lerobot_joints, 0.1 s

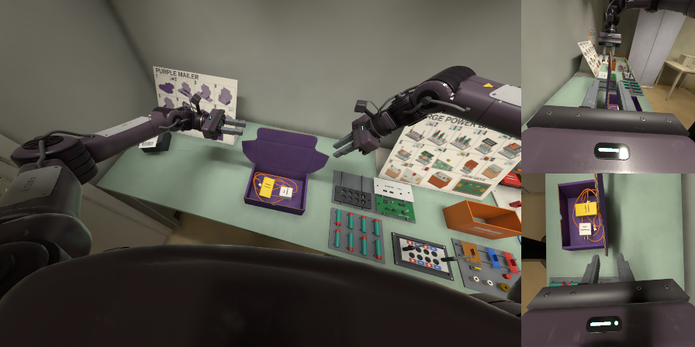R joints 108 58 -118 95 -54 30 51, 525 -218 234, 4 49 -87, 99 -12 -2, 29. L joints 67 45 -89 64 -17 77 53, 568 120 260, -12 -99 -1, -99 12 2, 30. Torso joints 823. Base. Head 6 58. Camera 125 6 698, 52 5 -85, 10 -100 0
{"right_j1.pos": 107.7, "right_j2.pos": 57.6, "right_j3.pos": -117.6, "right_j4.pos": 95.0, "right_j5.pos": -54.4, "right_j6.pos": 29.5, "right_j7.pos": 50.7, "right_grip.pos": 27, "left_j1.pos": 66.6, "left_j2.pos": 45.3, "left_j3.pos": -88.6, "left_j4.pos": 64.3, "left_j5.pos": -16.7, "left_j6.pos": 76.5, "left_j7.pos": 52.6, "left_grip.pos": 27, "t1.pos": 822.7, "forward.pos": 0.0, "left.pos": 0.0, "turn_left.pos": 0.0, "pan.pos": 5.7, "tilt.pos": 58.5}

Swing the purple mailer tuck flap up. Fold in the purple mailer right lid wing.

{"right_j1.pos": 105.9, "right_j2.pos": 56.8, "right_j3.pos": -117.4, "right_j4.pos": 94.9, "right_j5.pos": -52.9, "right_j6.pos": 28.4, "right_j7.pos": 51.2, "right_grip.pos": 22, "left_j1.pos": 66.0, "left_j2.pos": 44.9, "left_j3.pos": -87.7, "left_j4.pos": 66.0, "left_j5.pos": -16.8, "left_j6.pos": 74.3, "left_j7.pos": 52.7, "left_grip.pos": 23, "t1.pos": 822.6, "forward.pos": 0.1, "left.pos": 0.1, "turn_left.pos": 0.0, "pan.pos": 5.6, "tilt.pos": 58.5}
